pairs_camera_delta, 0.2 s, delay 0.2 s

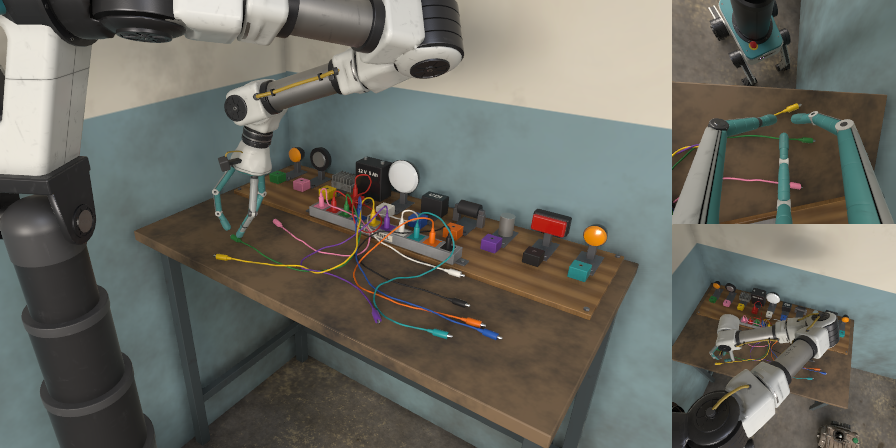R -216 8 1136, -27 85 45, -41 -53 74, 26, tips 0 -19 199, 17 10 199, -17 10 199. Base. Camera 608, -1 -89 -46

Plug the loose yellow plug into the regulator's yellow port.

position x=-2 y=+24 z=+10 rotation rx=+0.1 ry=+1.1 rz=+1.4 grip=-1 thumb thumb_x=+0 thumb_y=+0 thumb_z=+0 index index_x=+0 index_y=+0 index_z=+0 middle middle_x=+0 middle_y=+0 middle_z=+0 | base forward=+0 left=+0 turn_left=+0.0
